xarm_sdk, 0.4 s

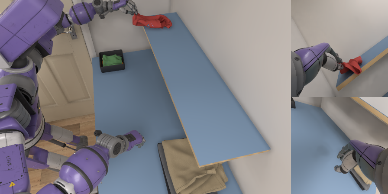R 421 -236 923, -4 8 -100, 87 49 0, 28, tips 15 25 124, 21 68 125, 4 68 125, -12 69 122. L 596 490 1162, 78 -18 -60, -57 20 -80, 0, tips 15 -40 125, 22 -51 126, 5 -48 126, -12 -47 122. Base. Camera 416 -625 1700, 13 64 -76, 97 -23 -3
right.set_servo_cartesian([421.0, -235.7, 922.8, 179.9, -5.0, 119.1])
right.set_gripper_position(248)
right.move_thumb(15.0, 25.3, 124.5)
right.move_index(21.3, 68.4, 125.4)
right.move_middle(4.1, 68.2, 125.0)
right.move_ring(-12.1, 69.3, 121.7)
left.set_servo_cartesian([596.3, 490.5, 1161.9, -126.7, 2.9, -105.4])
left.set_gripper_position(0)
left.move_thumb(15.2, -40.0, 125.2)
left.move_index(22.2, -50.6, 125.8)
left.move_middle(4.6, -47.6, 126.2)
left.move_ring(-12.0, -47.4, 121.9)
base.move(0.0, 0.0, 0.0)

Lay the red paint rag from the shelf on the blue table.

right.set_servo_cartesian([420.8, -235.7, 922.9, 179.9, -5.0, 119.1])
right.set_gripper_position(246)
right.move_thumb(15.1, 25.0, 124.5)
right.move_index(21.4, 67.9, 125.5)
right.move_middle(4.1, 68.1, 125.0)
left.set_servo_cartesian([574.0, 455.7, 1195.9, -130.2, 2.5, -111.0])
left.move_thumb(16.2, -58.1, 118.5)
left.move_index(20.5, -40.8, 122.1)
left.move_middle(4.7, -42.1, 123.5)
left.move_ring(-12.0, -47.9, 121.8)
base.move(-0.1, -0.2, 0.0)
